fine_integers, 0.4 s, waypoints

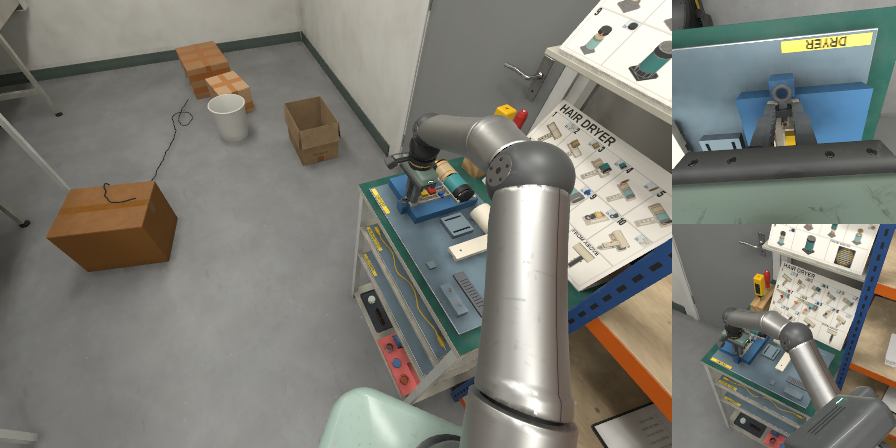R 668 215 886, 0 0 -100, 74 68 0, 19. Camera 2 178 1546, 58 24 -78, 38 -93 0
66805,21483,88575,-12600,-28762,13,1924

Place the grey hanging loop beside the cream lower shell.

66840,21429,87950,-12468,-28826,15,1331
